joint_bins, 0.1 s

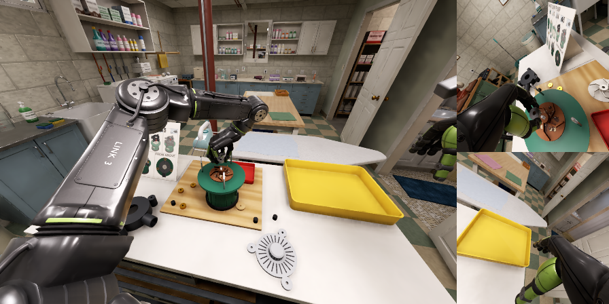R joints 119 44 -93 84 -96 81 -137, 578 -240 1209, -1 0 -100, 100 -4 -1, 96, tips 15 -12 123, 21 106 124, 4 106 125, -13 107 122, -28 104 102. L joints 120 26 -126 75 108 -113 157, 501 283 1087, -1 1 -100, 53 -85 -1, 16, tips 15 -31 124, 24 -63 125, 6 -62 124, -10 -43 56, -22 -42 51. Torso joints 435. Base. Camera 103 41 1424, 74 39 -55, 47 -88 0

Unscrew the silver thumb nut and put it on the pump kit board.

128 128 128 128 128 128 128 255 128 128 128 128 128 128 128 128 128 128 128 128 128 128 128 131 131 128 134 125 128 123 4 128 128 128 128 128 128 128 128 128 128 128 128 128 128 128 128 128 128 128
